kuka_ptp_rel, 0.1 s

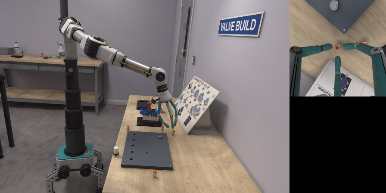R joints 56 67 -72 52 -101 53 83, 585 -680 940, 28 -21 -94, 14 97 -17, 30, tips 0 -22 200, 19 10 200, -18 11 200. Torso joints 540. Base. Camera 160 -1625 1431, 25 92 -31, 97 -24 6

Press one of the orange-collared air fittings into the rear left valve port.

PTP_REL {A1 -0.44, A2 -1.32, A3 0.11, A4 -2.23, A5 0.46, A6 -0.76, A7 -1.16}
GRIP(30.2)
